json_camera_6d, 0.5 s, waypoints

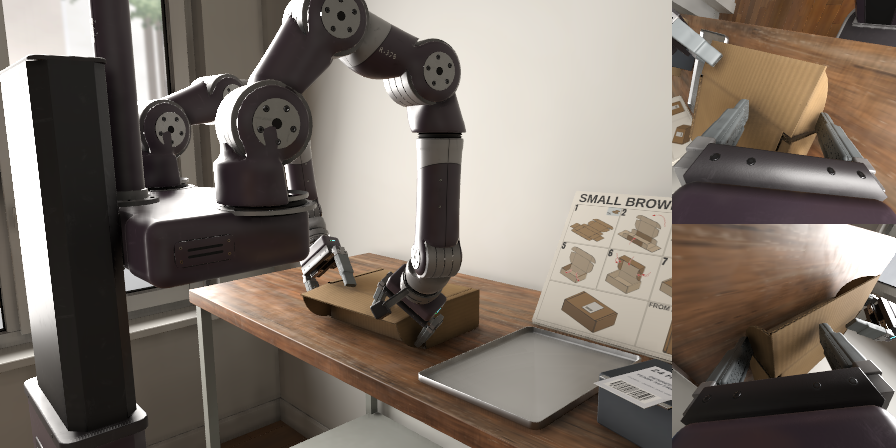R 119 177 1054, -16 57 81, -72 -62 30, 94. L -4 151 1228, 30 80 -52, -61 58 53, 94. Base. Camera 411, -3 -99 -16
{"right": {"position": [0.119, 0.177, 1.054], "rotation": [-0.671, 0.536, -0.512, -0.724, -0.621, 0.299], "gripper": 0.094}, "left": {"position": [-0.004, 0.151, 1.228], "rotation": [-0.731, -0.160, -0.664, -0.613, 0.583, 0.534], "gripper": 0.094}, "base": [0.000, 0.000, 0.000]}

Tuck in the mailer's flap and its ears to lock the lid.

{"right": {"position": [0.119, 0.186, 1.055], "rotation": [-0.672, 0.535, -0.512, -0.724, -0.619, 0.303], "gripper": 0.094}, "left": {"position": [-0.004, 0.156, 1.227], "rotation": [-0.723, -0.170, -0.670, -0.630, 0.559, 0.539], "gripper": 0.094}, "base": [0.000, 0.000, 0.000]}
